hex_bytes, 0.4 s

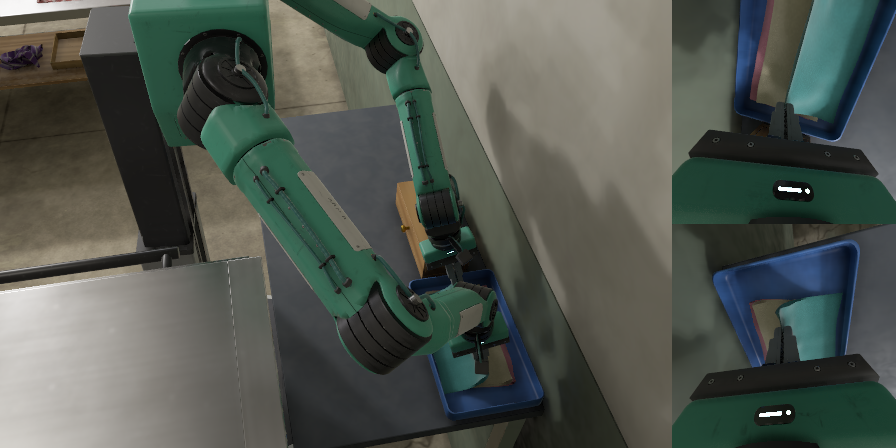R 287 1196 689, 24 97 5, -95 24 -17, 2. L 261 1194 882, 29 95 -15, -94 26 -20, 2. Base. Camera 2126, 0 75 66, 100 0 0

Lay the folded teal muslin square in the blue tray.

8006DB9479128047F8FA37D16CE95092C7EE7F4FEE800800800
